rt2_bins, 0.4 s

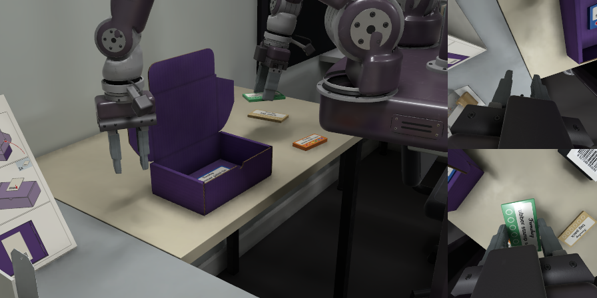R 398 -163 130, 16 19 -97, 72 -70 -2, 55. L 398 375 153, 0 0 -100, -67 -74 0, 36. Base. Camera -163 1014 543, 46 -79 -40, -87 -50 -1

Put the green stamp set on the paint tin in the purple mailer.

0 98 168 127 124 129 213 133 128 128 128 128 128 128 158 128 128 128
